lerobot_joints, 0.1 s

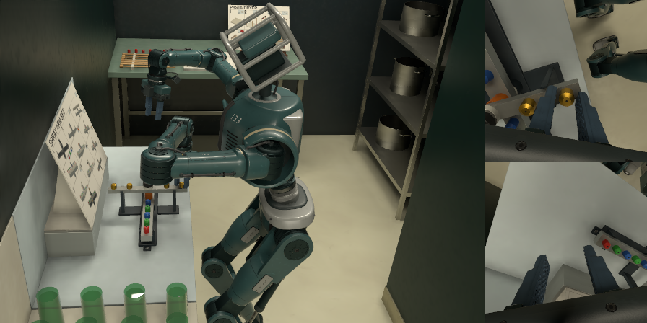R joints 104 75 -86 121 102 -94 4, 382 -301 216, 12 11 -99, -68 73 0, 44. L joints 96 17 -95 124 92 -83 167, 283 9 113, 0 -1 -100, -87 50 0, 25. Torso joints 370. Base. Camera 311 1460 1043, -13 -86 -50, -99 12 6
{"right_j1.pos": 104.1, "right_j2.pos": 75.3, "right_j3.pos": -86.4, "right_j4.pos": 120.8, "right_j5.pos": 101.5, "right_j6.pos": -93.7, "right_j7.pos": 4.1, "right_grip.pos": 40, "left_j1.pos": 95.6, "left_j2.pos": 17.2, "left_j3.pos": -95.5, "left_j4.pos": 124.4, "left_j5.pos": 92.4, "left_j6.pos": -83.5, "left_j7.pos": 166.8, "left_grip.pos": 23, "t1.pos": 370.1, "forward.pos": 0.0, "left.pos": 0.0, "turn_left.pos": 0.0}

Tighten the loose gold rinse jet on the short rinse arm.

{"right_j1.pos": 104.1, "right_j2.pos": 75.3, "right_j3.pos": -86.4, "right_j4.pos": 120.8, "right_j5.pos": 101.5, "right_j6.pos": -93.7, "right_j7.pos": 4.1, "right_grip.pos": 40, "left_j1.pos": 95.7, "left_j2.pos": 17.2, "left_j3.pos": -95.5, "left_j4.pos": 124.4, "left_j5.pos": 92.3, "left_j6.pos": -83.5, "left_j7.pos": 167.0, "left_grip.pos": 23, "t1.pos": 370.1, "forward.pos": -0.2, "left.pos": 0.0, "turn_left.pos": 0.0}
